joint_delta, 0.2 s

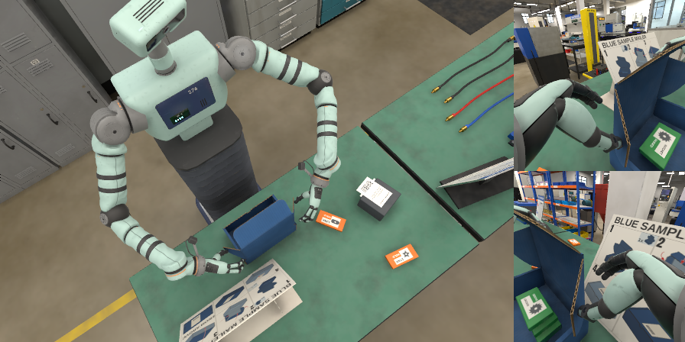R joints 27 38 -26 83 103 -59 14, 497 -147 190, -19 65 -74, 92 38 10, 55, tips 12 6 104, 18 73 105, 3 75 105. L joints 40 52 -56 86 119 -31 5, 494 137 191, -17 -66 -73, -93 36 -11, 59, tips 12 -3 105, 17 -75 106, 3 -75 105. Torso joints 451. Base. Camera 796 -105 1320, -41 16 -90, 55 83 -11

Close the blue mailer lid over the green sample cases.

R501491488514474513521497t501504500i500498500m500499500 L514494476512465526533493t500496500i500503500m500503500 B500500500
